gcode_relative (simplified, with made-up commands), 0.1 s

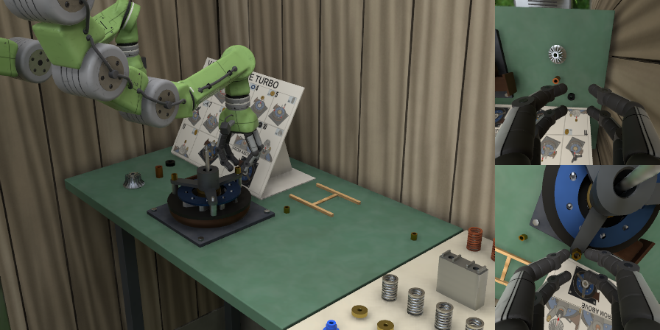R 575 -42 102, 0 0 -100, -52 86 0, 20, tips 19 -18 146, 18 18 146, -18 17 146, -18 -18 146. L 480 297 186, 0 0 -100, -2 100 0, 29, tips 19 23 147, 18 -22 147, -18 -23 146, -18 23 147. Base. Camera -370 -1286 773, 56 72 -40, 78 -62 -3

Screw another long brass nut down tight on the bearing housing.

T1 G91 G1 X-3.1 Y1.8 Z-0.3 A0.0 B0.1 C12.5 S19.6
T2 G91 G1 X0.0 Y0.0 Z0.0 A0.0 B0.0 C0.0 S28.8
